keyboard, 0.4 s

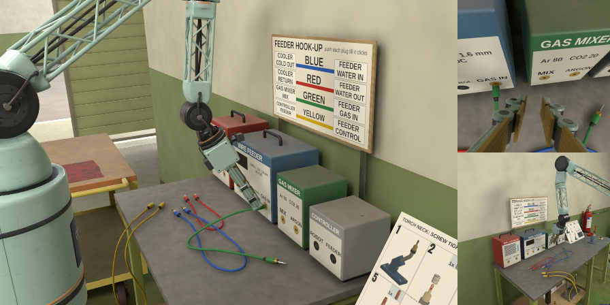R 49 594 1328, 48 87 8, 14 2 -99, 28. Camera 726, -2 31 95, 100 5 0

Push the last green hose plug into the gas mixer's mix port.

> d7 f7 s89 e20 l2
